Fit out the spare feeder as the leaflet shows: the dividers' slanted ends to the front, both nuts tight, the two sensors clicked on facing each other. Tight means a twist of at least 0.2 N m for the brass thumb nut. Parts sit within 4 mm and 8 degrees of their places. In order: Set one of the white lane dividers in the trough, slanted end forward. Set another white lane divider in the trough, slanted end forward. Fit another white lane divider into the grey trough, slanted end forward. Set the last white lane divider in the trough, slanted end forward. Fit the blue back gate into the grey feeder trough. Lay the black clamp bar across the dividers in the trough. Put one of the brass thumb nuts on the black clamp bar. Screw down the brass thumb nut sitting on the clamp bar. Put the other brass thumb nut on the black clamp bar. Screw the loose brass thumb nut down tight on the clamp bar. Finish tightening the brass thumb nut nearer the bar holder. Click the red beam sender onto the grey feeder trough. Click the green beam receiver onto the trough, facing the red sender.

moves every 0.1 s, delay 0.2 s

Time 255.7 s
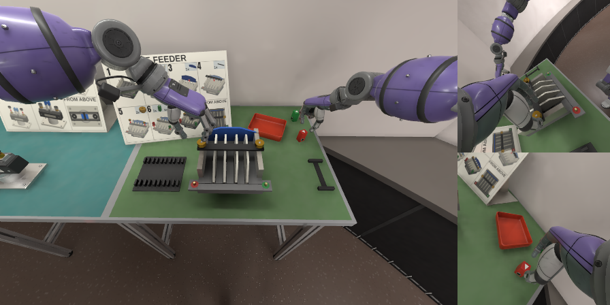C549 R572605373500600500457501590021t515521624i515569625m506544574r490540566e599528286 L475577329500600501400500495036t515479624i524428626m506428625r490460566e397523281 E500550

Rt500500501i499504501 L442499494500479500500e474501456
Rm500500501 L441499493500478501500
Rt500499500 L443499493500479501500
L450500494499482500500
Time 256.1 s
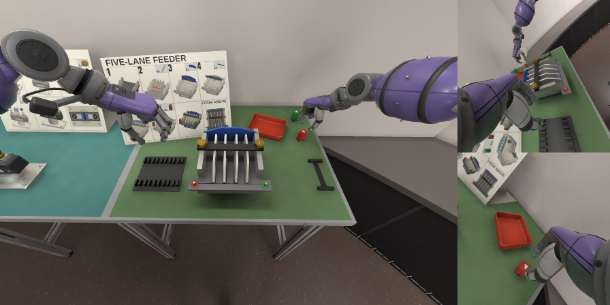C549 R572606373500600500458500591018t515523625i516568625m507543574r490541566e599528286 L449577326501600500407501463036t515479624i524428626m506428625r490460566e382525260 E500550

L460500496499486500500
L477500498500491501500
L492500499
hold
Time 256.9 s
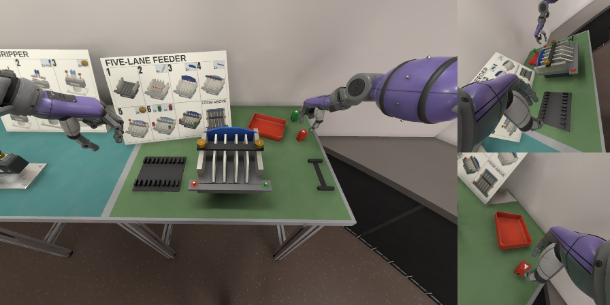C549 R572606373500600500458500591020t515522625i515571625m506543574r490541566e599528286 L426577323500600500423500436036t515479624i524428626m506428625r490460566e376527242 E500550

R500519500
R500515500500501500500 L500500500
R500511500
hold
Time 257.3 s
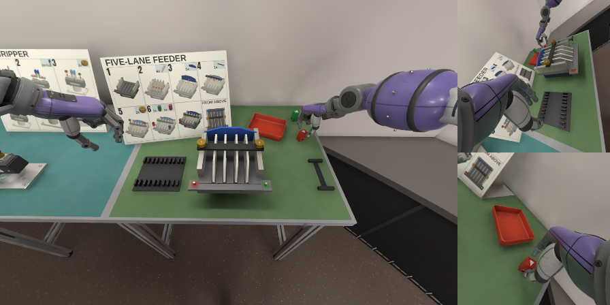C549 R572613373500600500464500593020t515522625i515571625m506543574r490541566e598532287 L426577323500600500423500436036t515479624i524428626m506428625r490460566e376527242 E500550

R500502500
hold
Rt500506500i500495500
hold
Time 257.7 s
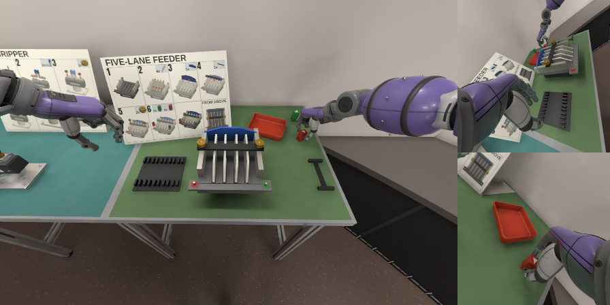C549 R572616373500600500465500594020t515522625i515571625m506543574r490541566e597534287 L426577323500600500423500436036t515479624i524428626m506428625r490460566e376527242 E500550

Rt500506500i500495500
Rt500505500i500494500
Rt500505500i500495500
Rt500504500i501494500
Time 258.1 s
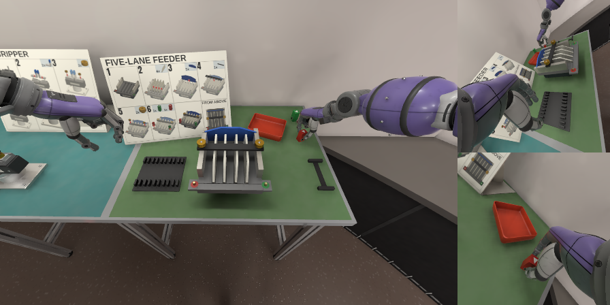C549 R572616373500600500465500594012t515528625i515566626m506543574r490541566e597534287 L426577323500600500423500436036t515479624i524428626m506428625r490460566e376527242 E500550

Rt500501499i500498499
Rt500509497i501490497m500500499r500500499
Rt502518494i503483494m500500497r500500497
Rt502524491i504478491
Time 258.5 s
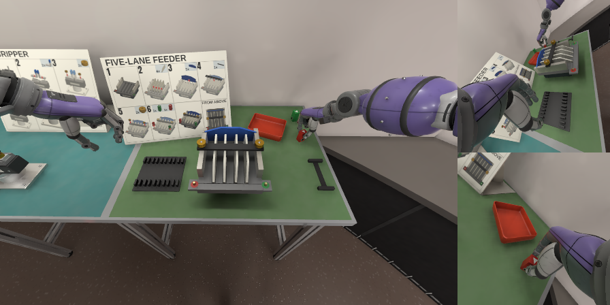C549 R572616373500600500465500594008t515530625i516563626m506543574r490541566e597534287 L426577323500600500423500436036t515479624i524428626m506428625r490460566e376527242 E500550

Rm500500497r500500497
Rt502522492m500500497r500500497
Rm500500497
Rm500500497r500500497
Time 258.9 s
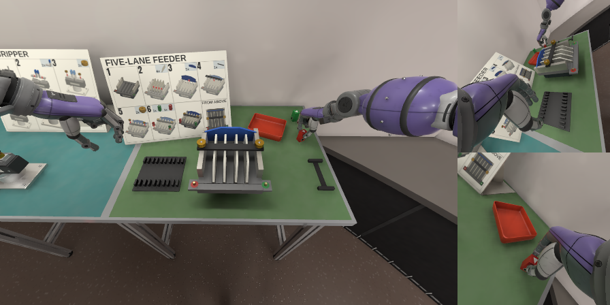C549 R572616373500600500465500594005t515532624i516561625m506544571r490541563e597534287 L426577323500600500423500436036t515479624i524428626m506428625r490460566e376527242 E500550

hold
Rt503522492m500500497r500501497
hold
R498494499500499500500
R496482497500497500500m500500497r500501498
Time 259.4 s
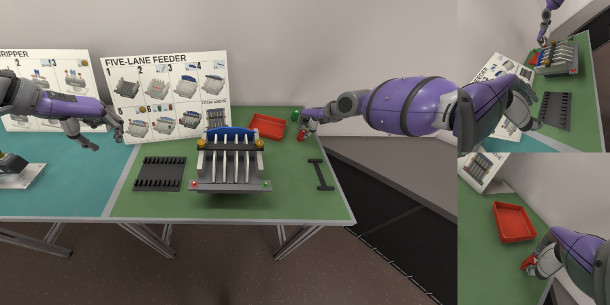C549 R572616373500600500465500594005t515532624i516561625m506544567r490541559e597534287 L426577323500600500423500436036t515479624i524428626m506428625r490460566e376527242 E500550

R489470493500494500500
R479461486500490500500
R470459480500488500500m500501499r500501499e509472491
R465460477499487500500
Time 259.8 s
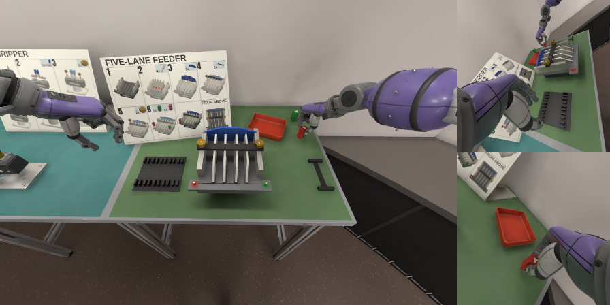C549 R569609372500600500460500592005t515532624i516561625m507544564r490542556e600530285 L426577323500600500423500436036t515479624i524428626m506428625r490460566e376527242 E500550

R463464476499487500500
R462466475499487501500
R460467473499486501500
R459468473499486500500e498482498
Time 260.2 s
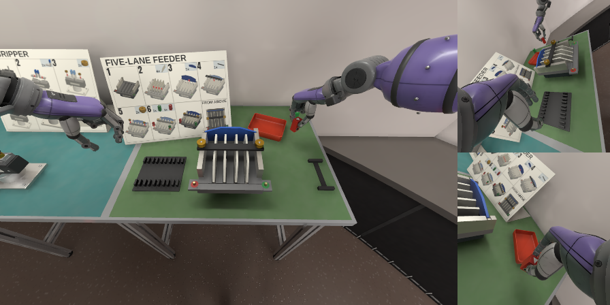C549 R555592362501600501444500583006t515532624i516561625m507545563r490543555e603519282 L426577323500600500423500436036t515479624i524428626m506428625r490460566e376527243 E500550

R458470473500486500500e494481500
R457472473500487500500e492482502
R456475471499487500500e491487504
R457475471499487501500e488487506
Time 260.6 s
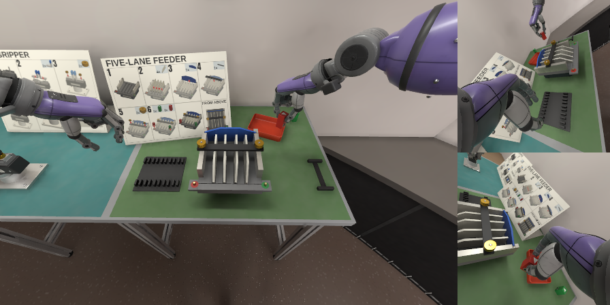C549 R540580353501600501430500571006t515532624i516561625m507545563r490543555e603512281 L426577324500600500423500436036t515479624i524428626m506428625r490460566e376527243 E500550

R457478471499486501500e487488507
R454480471500486500500e484488509
R454485470499487500500e480488511
R453489469499487500500e477488512
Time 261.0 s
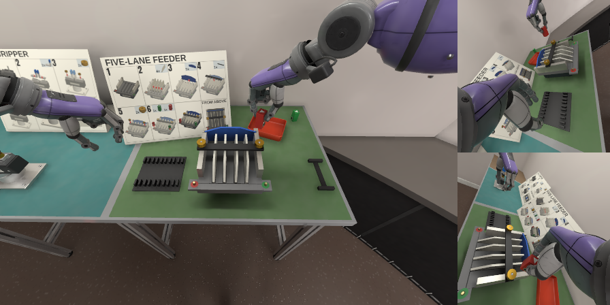C549 R518567338500600501416500553006t515532624i516561625m507545563r490543555e598505282 L426577323500600500423500436036t515479624i524428626m506428625r490460566e376527242 E500550

R454495470500487500500e474492514
R453503469500487501500e471494515
R455514471500487501500e469500517
R460526474500486500500e469509519
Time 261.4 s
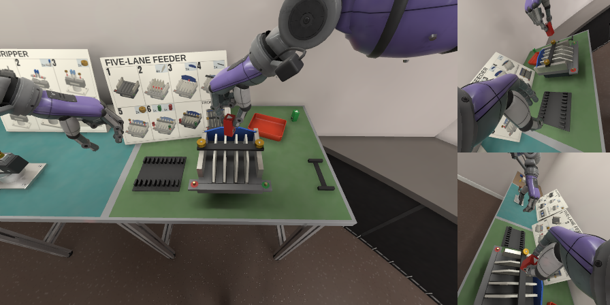C549 R498563325501600501407501536006t515532624i516561625m507545563r490543555e587500288 L426577323500600500423500436036t515479624i524428626m506428625r490460566e376527242 E500550

R467538479499486500500e472516519
R477547485499487501500e477526518
R487547491500488501500e485530514
R494540496501491501500
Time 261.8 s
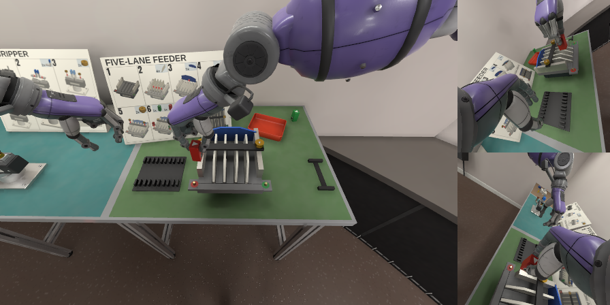C549 R481573313501600500401501516006t515532624i516561625m507545563r490543555e574503296 L426577323500600500423500436036t515479624i524428626m506428625r490460566e376527243 E500550

R498528498500494500500t504522492
R499511500500497500500
R500502500
hold
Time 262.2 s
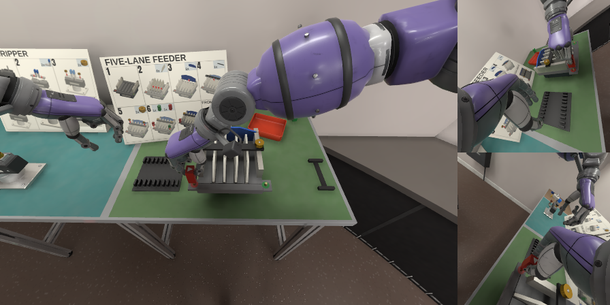C549 R477590310501600500400501502006t515532624i516561625m507545563r490543555e569514300 L426576323500600500423500436036t515479624i524428626m506428625r490460566e376527242 E500550

hold
R501503500500500502500
R501506500501500503500
R501507500
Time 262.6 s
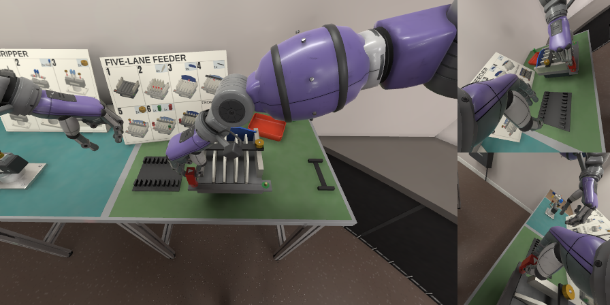C549 R477591310500600500400500501006t516532624i516561625m507545563r490543555e568515301 L426576323500600500423500436036t515479624i524428626m506428625r490460566e376527242 E500550

R500507501
R500507501
R500507500
R500506500
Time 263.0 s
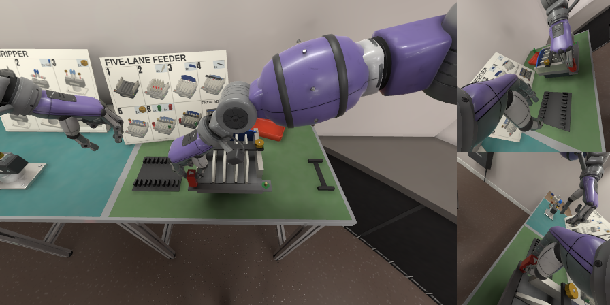C549 R477594311498600501400498501006t516532624i516561625m507545563r490543555e569517301 L426576323500600500423500436036t515479624i524428626m506428625r490460566e376527242 E500550

R500505500
R500505500
R500507500
R500509500
